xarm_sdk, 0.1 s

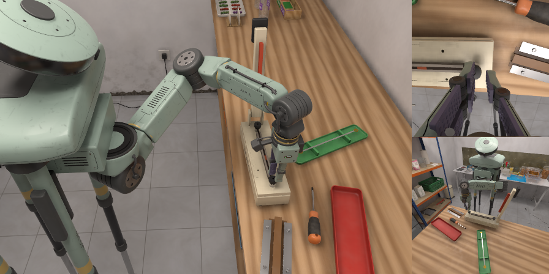R 662 7 127, 0 7 -100, 4 -100 -7, 16. Base. Camera 443 -657 889, 2 73 -68, 100 -4 -1
arm.set_servo_cartesian([662.3, 6.8, 127.1, -176.3, -0.4, 2.1])
arm.set_gripper_position(112)
base.move(0.0, 0.0, 0.0)

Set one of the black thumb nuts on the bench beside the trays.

arm.set_servo_cartesian([655.7, 17.3, 130.5, -179.7, -0.3, 2.2])
arm.set_gripper_position(241)
